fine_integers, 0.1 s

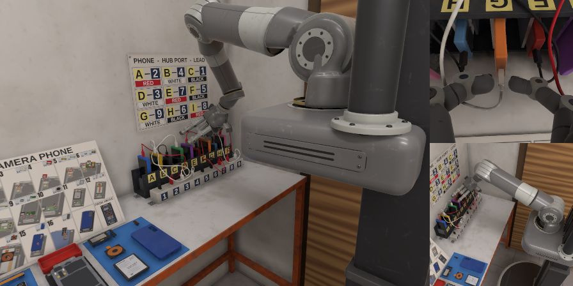R 757 -315 955, 64 3 -77, 4 100 7, 17, tips 0 -21 158, 30 125 157, 0 19 160, -30 125 157. Base. Camera -153 535 1267, 68 -68 -27, -72 -70 -4
75705,-31500,95545,788,24434,735,1721,0,-2128,15821,3034,12475,15694,0,1923,15990,-3034,12495,15672,0,0,0

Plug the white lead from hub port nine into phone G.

74453,-31594,96231,778,24434,738,1853,0,-2122,15805,3034,12512,15657,0,1949,16001,-3034,12512,15709,2,-10,0
